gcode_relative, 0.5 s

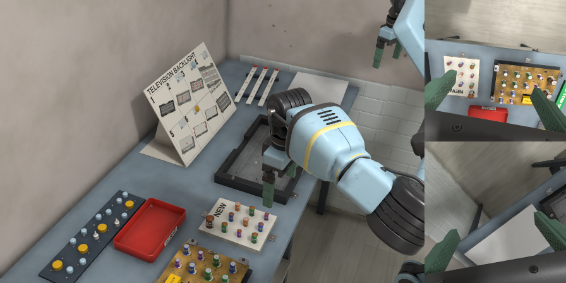R 414 -425 299, 2 1 -100, 30 95 2, 110. L 431 388 318, 0 0 -100, 0 100 0, 110. Base. Camera 135 1153 1025, 43 -69 -59, -85 -53 1

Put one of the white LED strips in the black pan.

T1 G91 G1 X-8.7 Y-39.9 Z-7.1 A2.8 B-0.5 C-25.2 S110.0
